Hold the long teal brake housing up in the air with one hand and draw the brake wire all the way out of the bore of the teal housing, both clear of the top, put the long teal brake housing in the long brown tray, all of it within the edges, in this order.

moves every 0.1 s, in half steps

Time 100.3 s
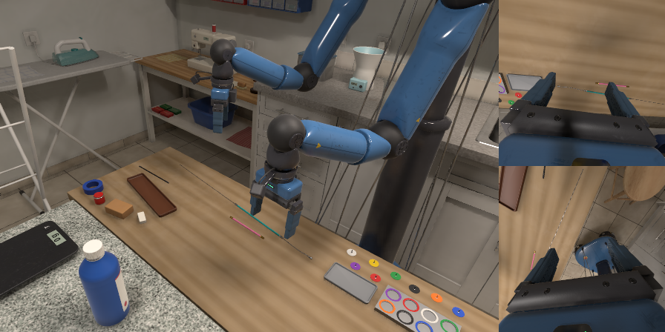C532 R480625499497600497509503600094e550593535 L520637396496600498427498569094e590599436

hold
R506504489497504500500 L503492500500496503500
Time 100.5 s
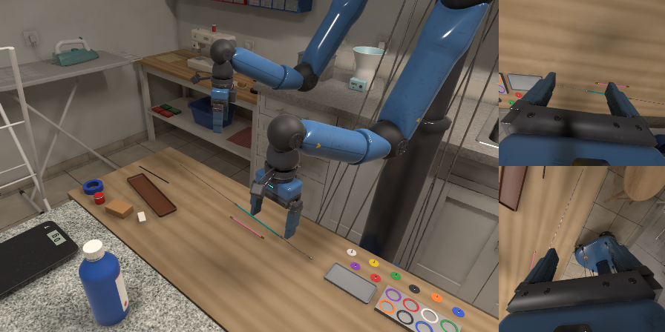C532 R480625499496600497510503599094e550593535 L520637396495600498427498568094e590599436

R514512473494508498493 L504482498501490506494
R526520455493512492500 L508472496500484510500
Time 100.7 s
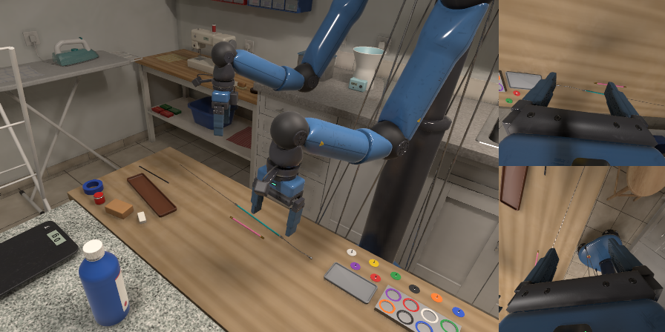C532 R482627495498600495513506599088e551593534 L520635396493600498424496565088e591599436

R535524441494518485478 L511462493500478513485
R542528429494522479500 L513454493500472513500
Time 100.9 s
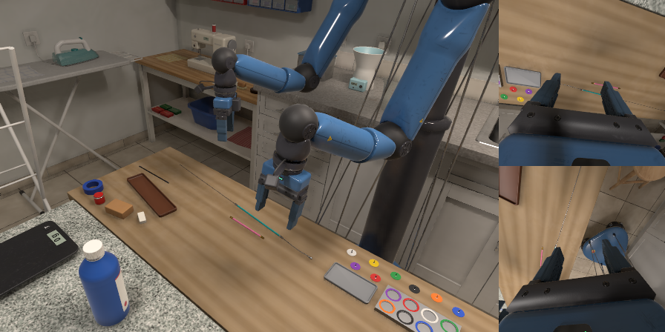C532 R487630488504600492521507598072e551593532 L521630395488599496418492557077e592600436

R547534420493524477485 L515450491500470516489
R549536417493524477500 L515446491501470518500
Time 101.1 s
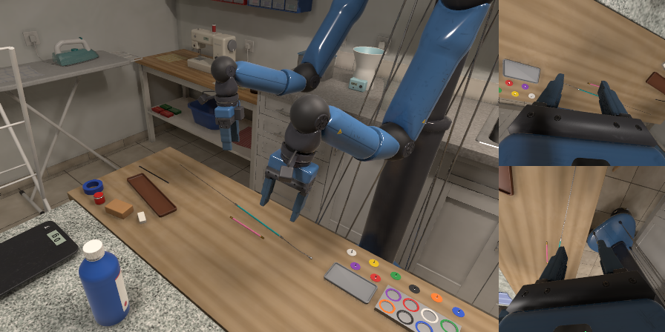C532 R492634478512599489531506595058e550591529 L523624394482598495413486547066e594601436

R549534417490524477485 L513446490499468520489
R548532415489526478500 L512446492498468522500
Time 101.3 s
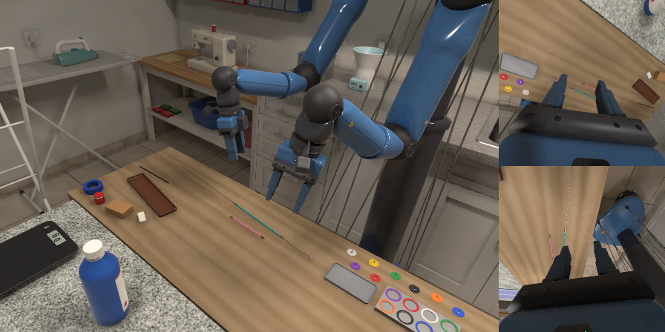C532 R496637472518597486537506592044e550590526 L524620394477597493410481539054e596601437

R548532415491526480485 L515446491498468522489
R548530415491526480500 L516446490499470520500
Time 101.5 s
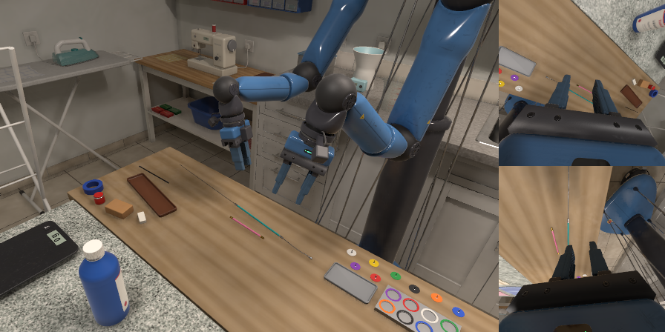C532 R503641460525595480549506587029e550589523 L526612392468594487407472525043e599602438

R549524414491526480500 L513446490499470520500
R550520412489526478500 L513446490498468522500
